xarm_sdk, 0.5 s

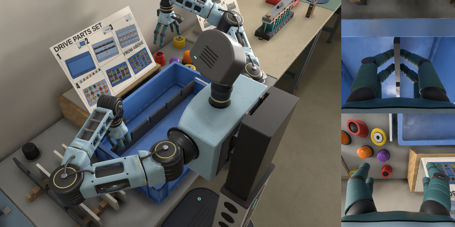R 546 -343 259, 0 0 -100, 0 100 0, 112, tips 19 -66 131, 19 66 131, -19 66 131, -19 -66 131. L 360 183 100, -3 -1 -100, 100 -1 -3, 3, tips 19 8 131, 19 -11 131, -19 -11 131, -19 9 131. Base. Camera -235 597 1021, 43 -53 -73, -78 -63 0
right.set_servo_cartesian([546.0, -342.5, 259.4, -180.0, -0.1, -180.0])
right.set_gripper_position(850)
right.move_thumb(18.6, -65.9, 131.1)
right.move_index(18.6, 65.8, 131.2)
right.move_middle(-18.6, 65.7, 131.2)
right.move_ring(-18.6, -65.7, 131.2)
left.set_servo_cartesian([360.1, 182.8, 100.4, -178.5, 0.5, 89.4])
left.set_gripper_position(24)
left.move_thumb(18.7, 8.0, 130.6)
left.move_index(18.6, -11.4, 130.7)
left.move_middle(-18.6, -10.8, 130.9)
left.move_ring(-18.6, 9.0, 131.2)
base.move(0.0, 0.0, 0.0)

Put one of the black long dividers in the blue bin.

right.set_servo_cartesian([545.9, -342.7, 259.4, -179.9, -0.1, -180.0])
right.move_thumb(18.6, -65.8, 131.2)
right.move_index(18.6, 65.7, 131.2)
left.set_servo_cartesian([360.5, 180.9, 73.7, -178.7, 1.7, 89.4])
left.set_gripper_position(0)
left.move_thumb(18.7, -12.2, 120.4)
left.move_index(18.6, 21.4, 108.9)
left.move_middle(-18.6, 21.9, 108.9)
left.move_ring(-18.6, -19.3, 113.9)
base.move(0.0, 0.1, 0.0)
